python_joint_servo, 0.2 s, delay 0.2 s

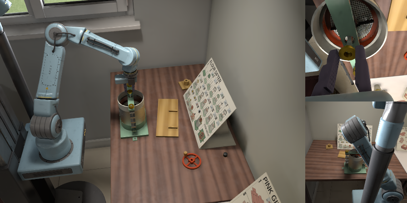R joints -75 38 -76 110 18 78 51, 464 172 245, -1 -1 -100, 100 0 -1, 26. Torso joints 514. Camera 468 -950 1153, 6 74 -67, 99 -12 -4
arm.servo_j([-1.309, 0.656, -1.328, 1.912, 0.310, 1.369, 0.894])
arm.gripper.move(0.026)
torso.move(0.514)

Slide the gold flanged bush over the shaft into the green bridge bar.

arm.servo_j([-1.293, 0.676, -1.306, 1.937, 0.358, 1.329, 0.884])
arm.gripper.move(0.001)
